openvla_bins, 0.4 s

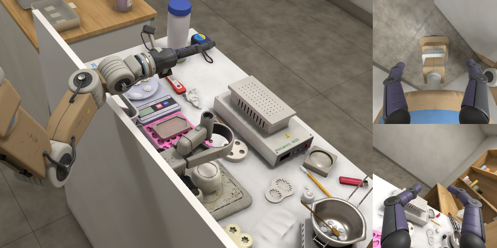R 39 -191 1127, 84 -35 42, 47 5 -88, 55, tips 0 -36 146, 0 35 147. L -532 -170 937, -8 71 70, 98 18 -7, 126, tips 0 75 146, 0 -74 147. Camera 1010, 7 -71 -70

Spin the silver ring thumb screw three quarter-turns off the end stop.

136 143 133 169 159 198 111 128 128 128 128 128 128 128 128 128 128 128 128 255 128 128 128 128 128 128
